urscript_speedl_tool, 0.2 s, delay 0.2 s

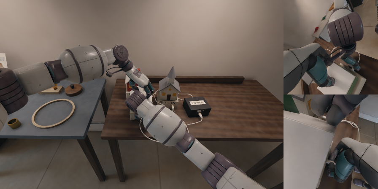R -5 678 552, -39 88 28, 91 41 -4, 0, tips 23 43 133, 27 69 137, 9 56 78. L -2 499 605, 9 97 21, -91 -1 42, 56, tips 13 -18 152, 28 -97 155, 6 -92 154. Base. Camera 702, 0 64 77, 100 0 0

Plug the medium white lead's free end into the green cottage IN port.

speedl(in_tool([-0.002, 0.002, -0.002, 0.00, 0.00, 0.00]), a=5) # right
rq_move(255) # right
set_thumb([-0.010, -0.025, 0.015]) # right
set_index([-0.008, 0.024, 0.016]) # right
set_middle([0.000, 0.000, 0.000]) # right
speedl(in_tool([-0.012, 0.003, -0.037, 0.00, 0.00, 0.00]), a=5) # left
rq_move(167) # left
set_thumb([-0.011, 0.011, -0.003]) # left
set_index([-0.003, -0.005, 0.001]) # left
set_middle([0.000, 0.000, 0.000]) # left
set_base([0.000, 0.000, 0.00])
